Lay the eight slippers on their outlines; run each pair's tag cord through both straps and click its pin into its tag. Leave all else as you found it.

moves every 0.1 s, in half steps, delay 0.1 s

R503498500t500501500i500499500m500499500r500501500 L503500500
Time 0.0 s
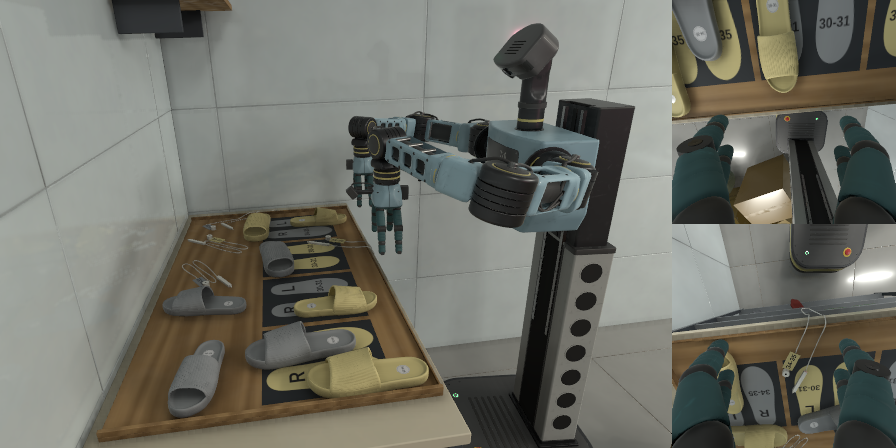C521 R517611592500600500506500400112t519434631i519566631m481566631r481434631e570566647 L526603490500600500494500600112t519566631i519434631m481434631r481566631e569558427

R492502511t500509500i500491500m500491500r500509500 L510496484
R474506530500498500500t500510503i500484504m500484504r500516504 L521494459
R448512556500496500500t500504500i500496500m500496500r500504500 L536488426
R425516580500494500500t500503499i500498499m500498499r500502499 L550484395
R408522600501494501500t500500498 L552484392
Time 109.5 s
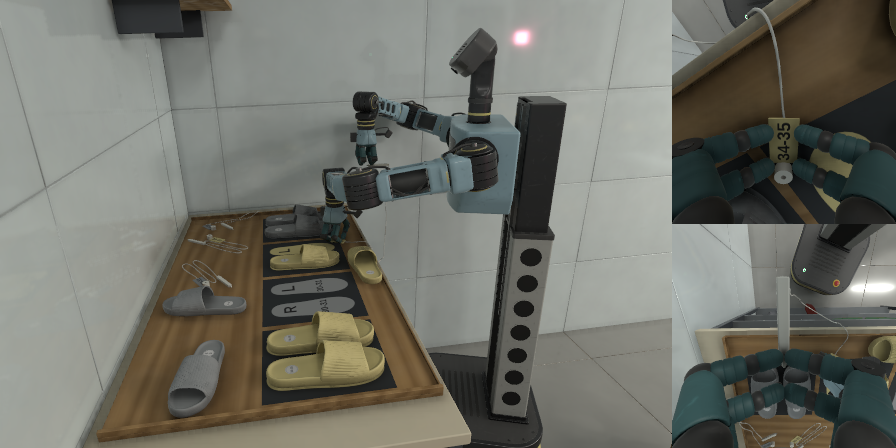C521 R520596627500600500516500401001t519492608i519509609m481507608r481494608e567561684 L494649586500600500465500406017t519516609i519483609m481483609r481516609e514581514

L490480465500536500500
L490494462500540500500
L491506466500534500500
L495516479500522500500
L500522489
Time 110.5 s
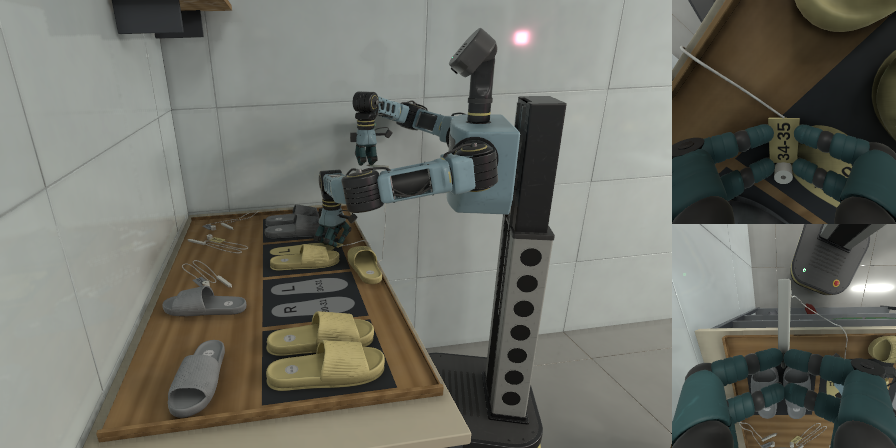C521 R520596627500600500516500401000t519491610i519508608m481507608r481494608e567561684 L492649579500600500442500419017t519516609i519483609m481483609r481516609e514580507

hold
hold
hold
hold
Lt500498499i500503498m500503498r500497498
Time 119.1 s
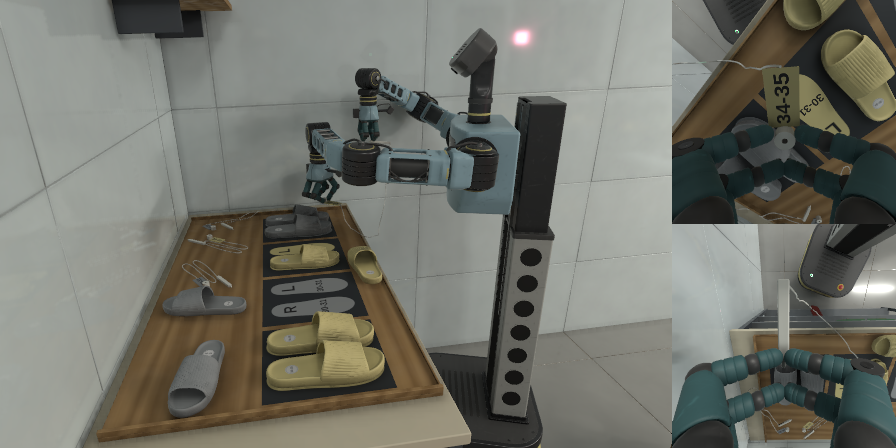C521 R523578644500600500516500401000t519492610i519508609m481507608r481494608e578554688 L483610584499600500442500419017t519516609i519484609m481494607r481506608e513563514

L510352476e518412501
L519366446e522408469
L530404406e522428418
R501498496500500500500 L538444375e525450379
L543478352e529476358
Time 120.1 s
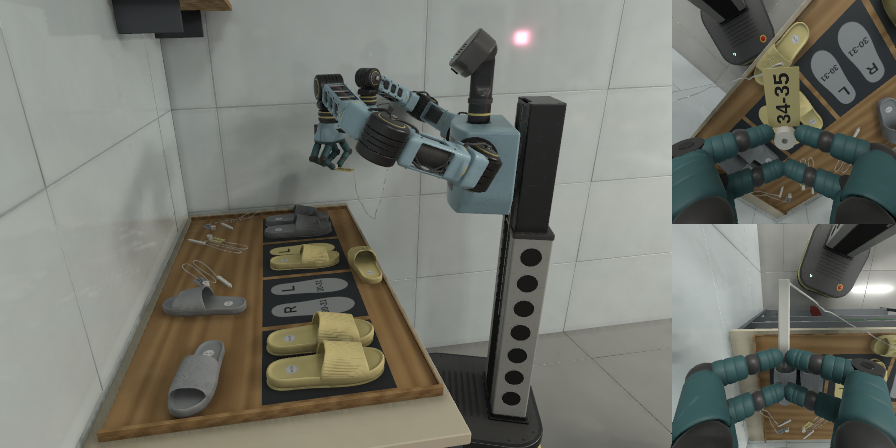C521 R523578644500600500516500401000t519492609i519508609m481507608r481494608e578554688 L494578547499600501442500419017t519516609i519484609m481494607r481506608e525545480

L537502382
L529502413
L518502450
L508502477
hold
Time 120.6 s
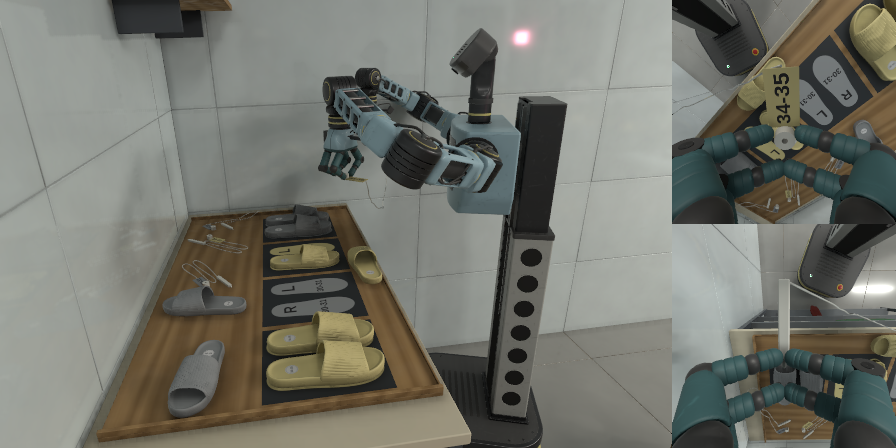C521 R523578644500600500516500401000t519492609i519508609m481507608r481494608e577554688 L500578524499600501442500419017t519516609i519484609m481494607r481506608e536550462

hold
hold
hold
Ri500497499
hold
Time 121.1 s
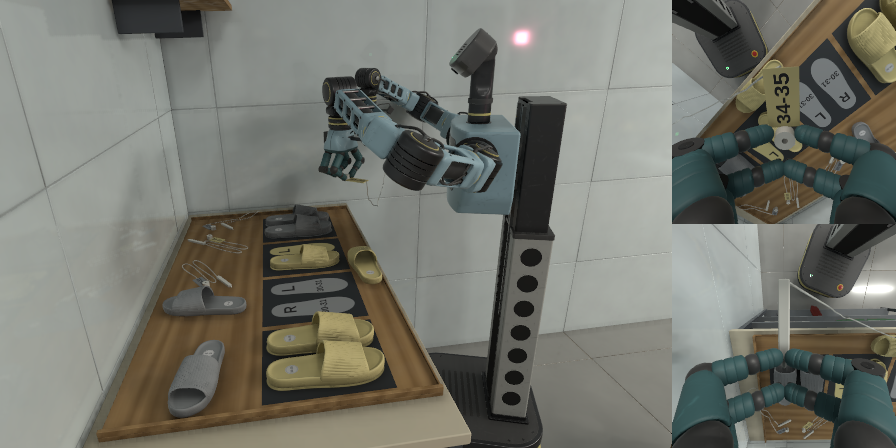C521 R523578644500600500516500401000t519492609i519508609m481507608r481494608e577554688 L501578523500600500442500419017t519516609i519484609m481494607r481506608e537551461

R501498501
hold
hold
hold
R503500500
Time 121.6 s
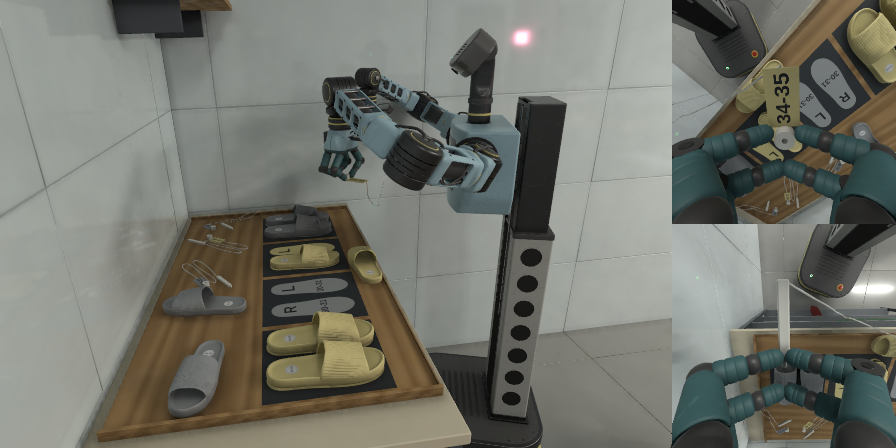C521 R523578644500600500516500401000t519492609i519509610m481507608r481494608e577554688 L501578523500600500442500419017t519516609i519484609m481494607r481506608e537551462

Ri500496497m500497499r500503499
hold
B500500501
B501501506
B502503514
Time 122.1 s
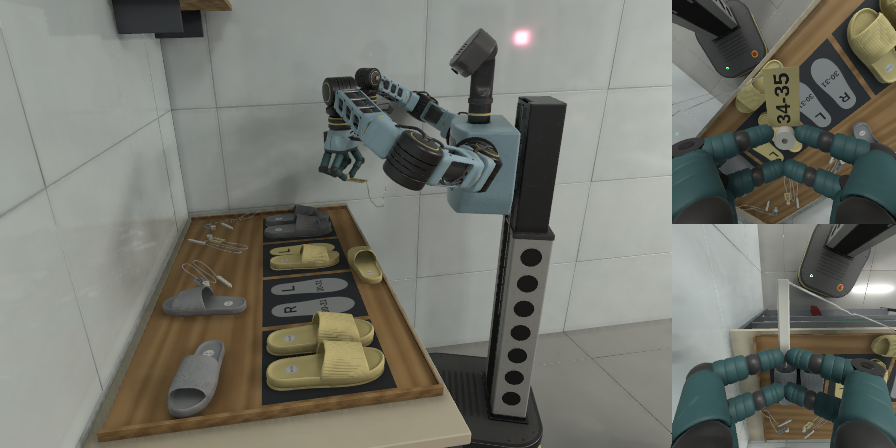C521 R523578644500600500516500401000t519492609i519509610m481506608r481494608e577554688 L501578523500600500442500419017t519516609i519484609m481494607r481506608e537551461

B504505523
B505506531
B506507539
B507509547
B508511554
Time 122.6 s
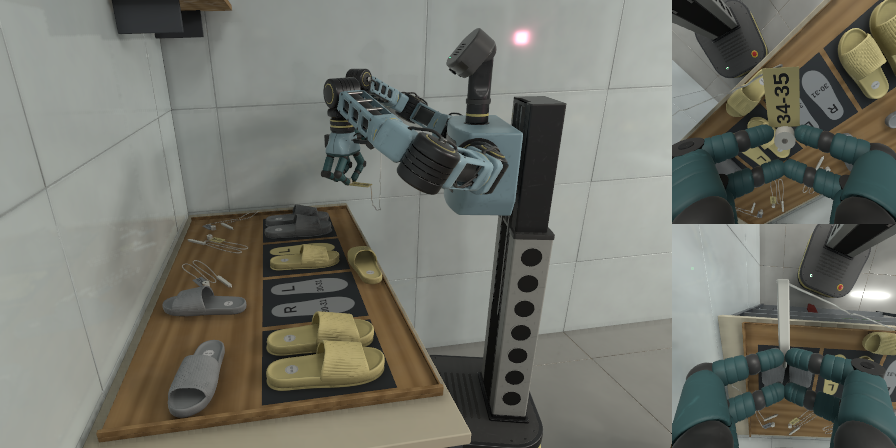C521 R514578633500600500525500403000t519492609i519509610m481506609r481494609e564554682 L502578511500600500450500413017t519516609i519484609m481494607r481506608e544551453

B508512560
R503498497 B509513565
B510514571
B511514575
B511515579
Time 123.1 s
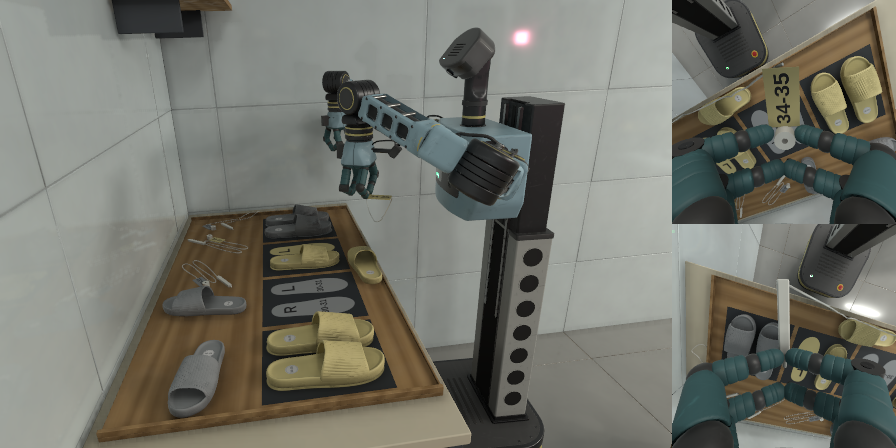C521 R495578604500600500547500412000t519492609i519509610m481506609r481494609e533554663 L512578482500600500471500404017t519516609i519484609m481494607r481506608e566551435

B511516581
B512517583
Ri500495496 B512517584
B512516584
B511516583
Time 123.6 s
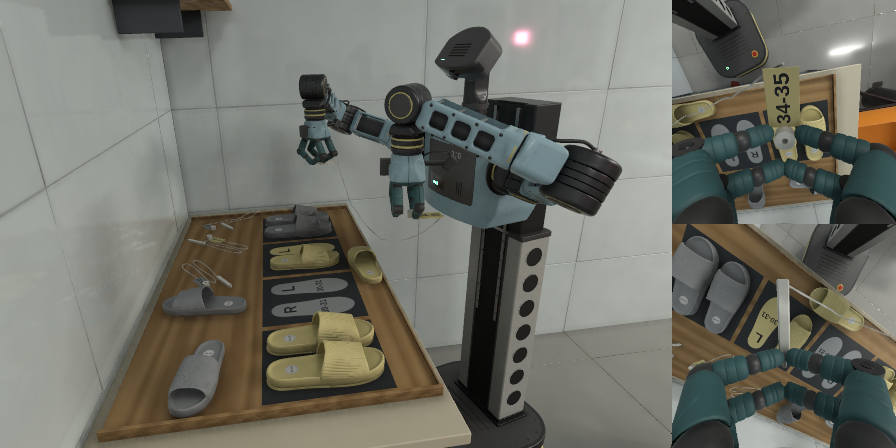C521 R482578560500600500571500430000t519492609i519509610m481506609r481494609e500554628 L534578449500600500501500400017t519516609i519484609m481494607r481506608e600551420

B511516581
B511516579
B511515576
B510514572
B510513566
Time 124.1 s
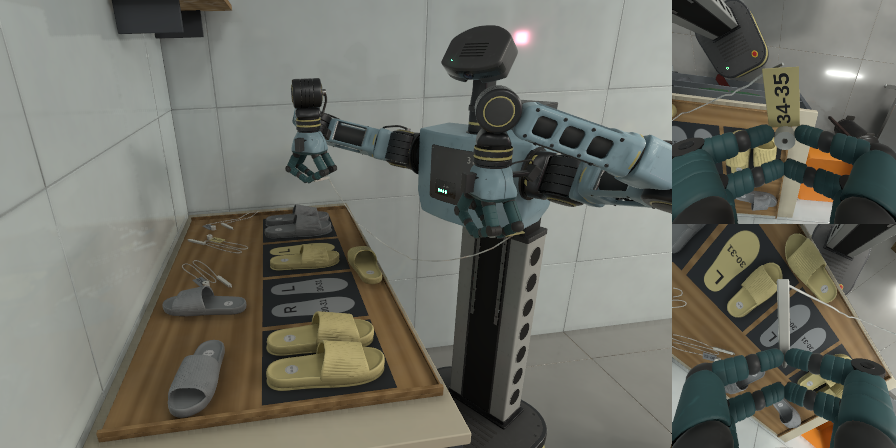C521 R482578515500600500589500454000t519492609i519509609m481506609r481494609e479554585 L565578424500600500530500405017t519516609i519484609m481494607r481506608e636551416

B509512560
B508510554
B506509548
B506508541
B505506532
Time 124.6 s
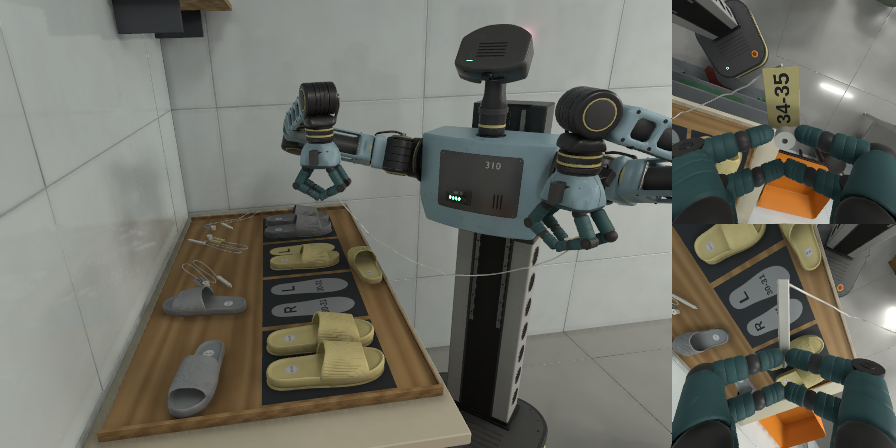C521 R491578483500600500597500474000t519492609i519509609m481506609r481494609e473554550 L592578412500600500550500414017t519516609i519484609m481494607r481506608e663551420

B504504524
B502503516
hold
hold
hold
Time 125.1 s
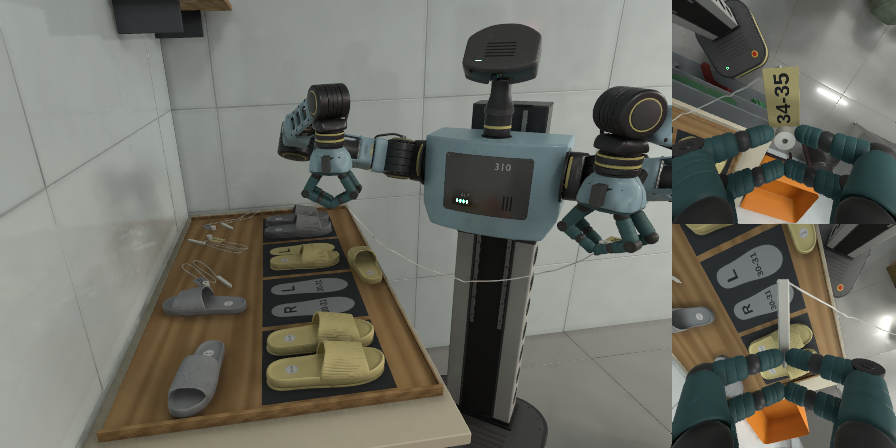C521 R496578471500600500598500482000t519492609i519509609m481506609r481494609e472554538 L602578409500600500557500418017t519516609i519484609m481494607r481506608e672551423

hold
hold
hold
hold
hold
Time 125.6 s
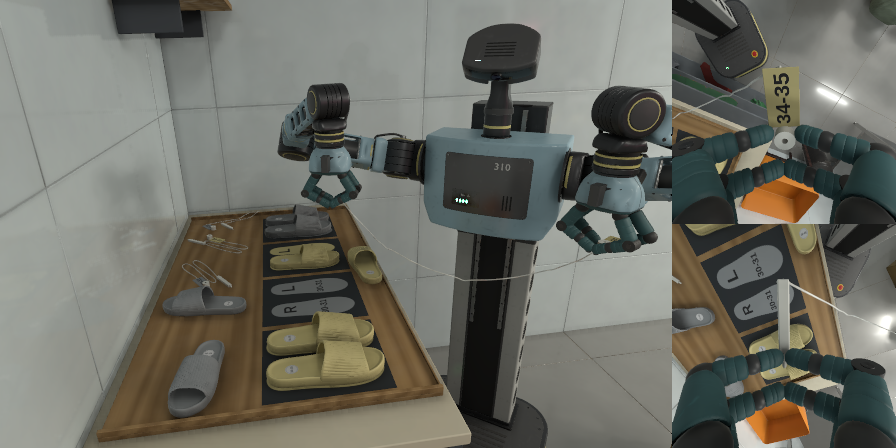C521 R496578472500600500598500482000t519492609i519509609m481506609r481494609e472554538 L602578409500600500557500418017t519516609i519484609m481494607r481506608e672551423

hold
hold
hold
hold
R503500500500498500500 L500500503500502500500
R511504494500484500500e503490494 L499504504500516500500
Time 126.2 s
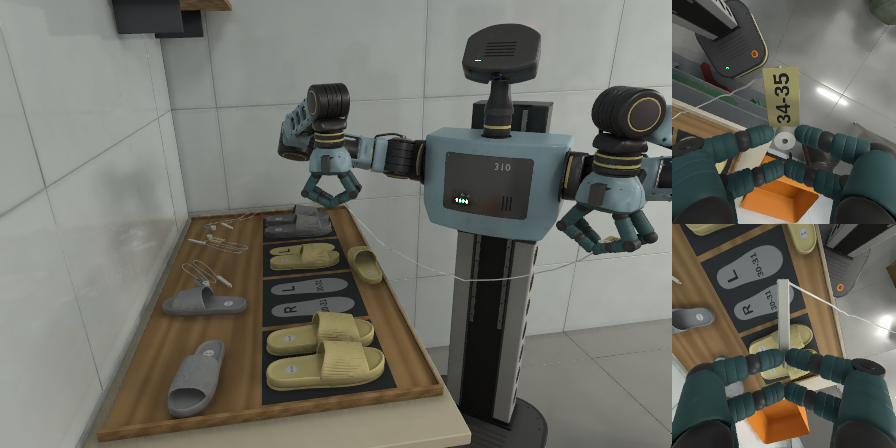C521 R496578472500600500598500482000t519492609i519509609m481506609r481494609e472554538 L602578410500600500557500418017t519516609i519484609m481494607r481506608e672551423

R524510484499464499500e504486487 L496508507500536500500
R541518473497438497500 L494514511500562500500
R556526463497418497500 L493520513500582500500
R566530455496404496500 L492524517500596500500
R570532451496396496500 L490526519500602500500
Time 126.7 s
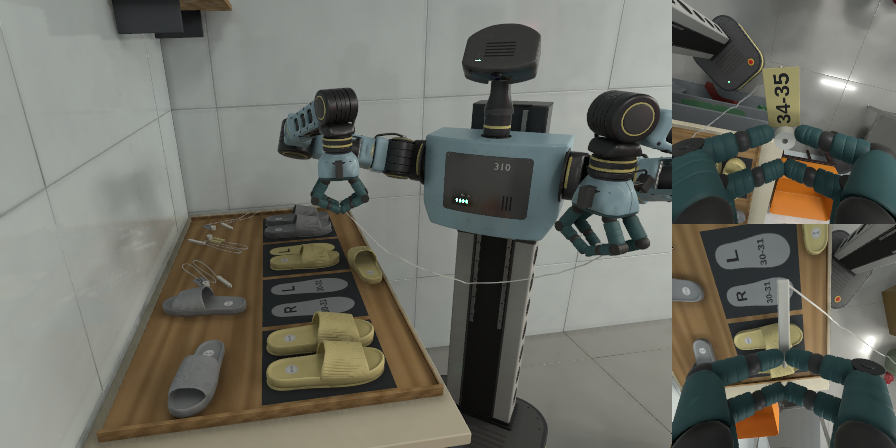C521 R501581468501600500599499512000t519492609i519509609m481506609r481494609e473553534 L601580411500600500530500405017t519516609i519484609m481494607r481506608e672552422

R570532451496394496500 L490526519499606501500
R570534451496392496500 L492526520499608501500
R570536451494392494500 L493526521500608500500e497508497
R570538451494392494500 L492524523500608500500
R570546451494392494500 L492524523500606500500
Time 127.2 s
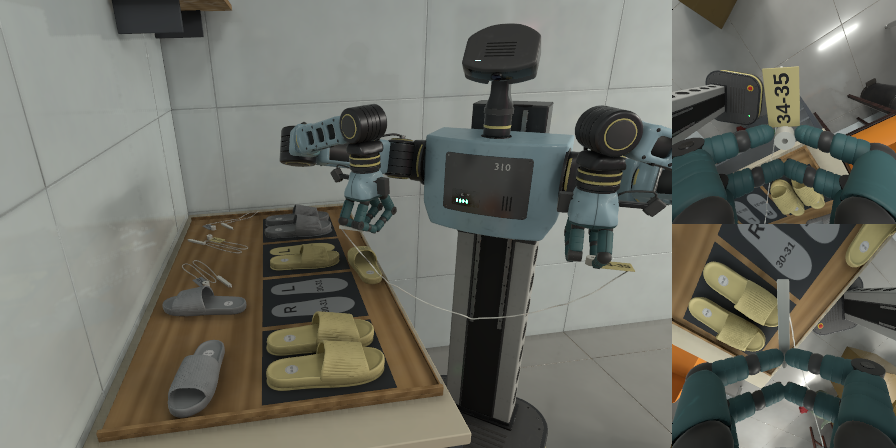C521 R516588457505600500563497577000t519492609i519509609m481506609r481494609e476555520 L599586414500600500456500410017t519516609i519484609m481494607r481506608e671555421

R569560452493394496500e527526432 L493524524500606500500
R562588457494406497500e525538440 L495524526499606501500
R552614464494422497500e521546453 L495526526500608500500
R534634474497448497500 L496526527500608500500
R518640481 L496526530499608499500
